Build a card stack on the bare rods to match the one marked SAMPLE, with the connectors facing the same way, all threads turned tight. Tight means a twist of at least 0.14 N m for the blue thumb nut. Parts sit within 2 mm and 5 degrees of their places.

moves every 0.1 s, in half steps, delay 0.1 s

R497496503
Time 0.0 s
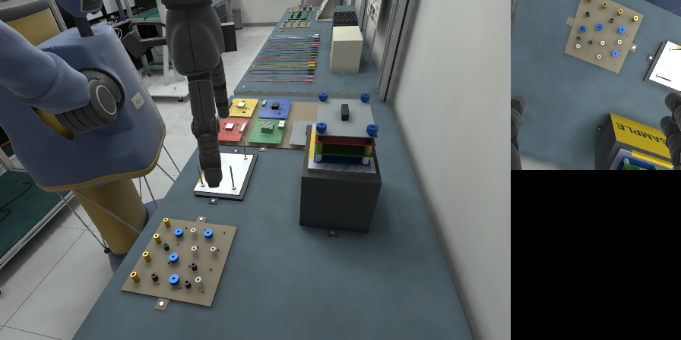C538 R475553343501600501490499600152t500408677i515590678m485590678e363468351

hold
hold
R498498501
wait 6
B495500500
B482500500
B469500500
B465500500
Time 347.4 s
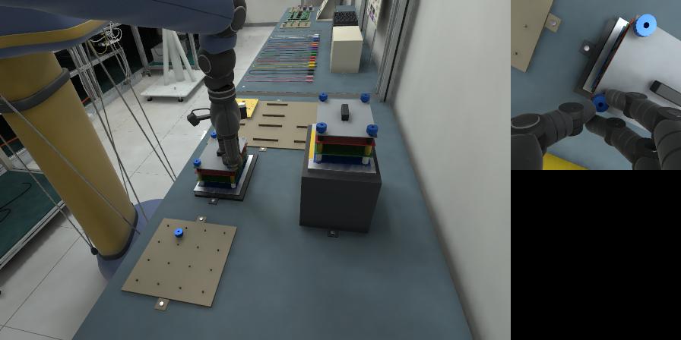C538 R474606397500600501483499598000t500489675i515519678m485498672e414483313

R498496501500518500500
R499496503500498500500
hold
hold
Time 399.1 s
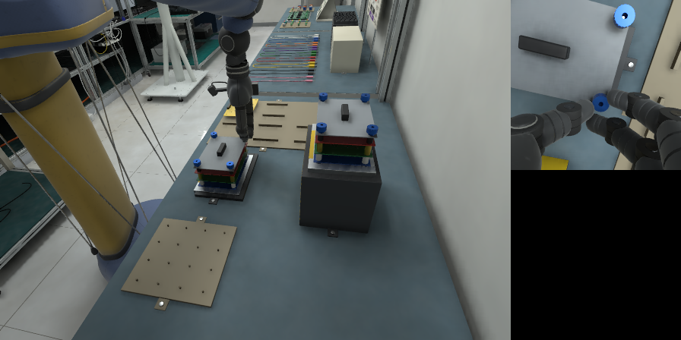C538 R481606432501600500504500600003t500486675i515522678m485500673e445487335

Rt500492501i500507500m500517503
Rt500492501i500508500m500519504
Rt500494501i500504500m500516503
R497496503t500496501i500498500m500509502
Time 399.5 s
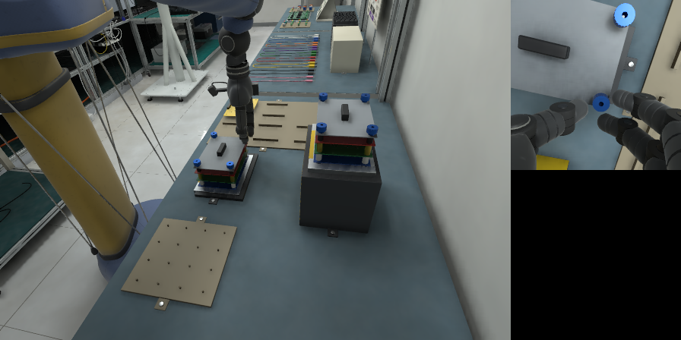C538 R481606432501600500505500600023t500478676i515529678m485518677e445487335

Ri500494500m500505501
Ri500494500
hold
hold
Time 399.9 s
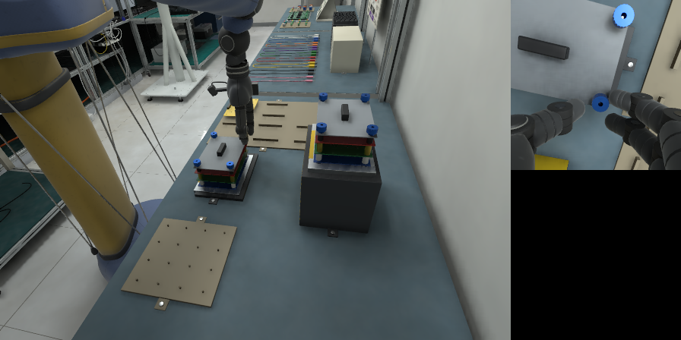C538 R481606432501600500505500600024t500476677i515524678m485522678e445487335

R498480501e506472500
R498462501t500495500i500504500m500505500e513448502
R497442499t500487500i500512500m500513500e512428498
R494432494t500483500i500517500m500517500e501430489
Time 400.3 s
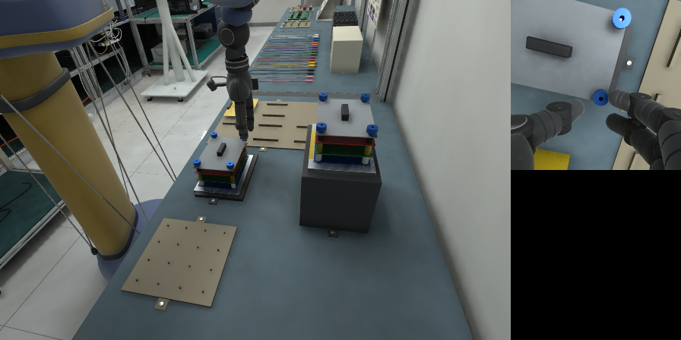C538 R481599431501600500504500600033t500471677i515527678m485527678e447478335

R493422485e490426482
R487424479e483432480
R485422473498500501500
R486426471
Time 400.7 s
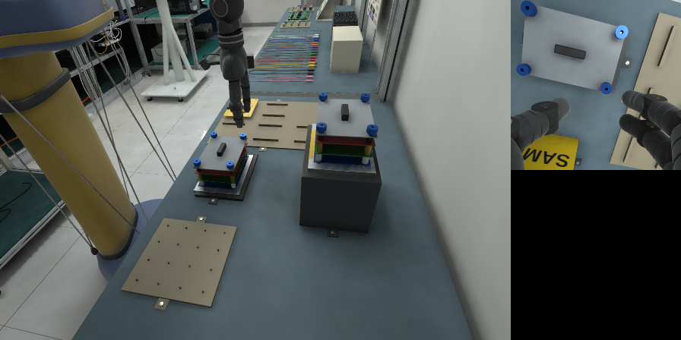C538 R479583426502600500505500600059t500458677i515540678m485540678e443463331

R490436476
R491456484
R494478494
Re500466500
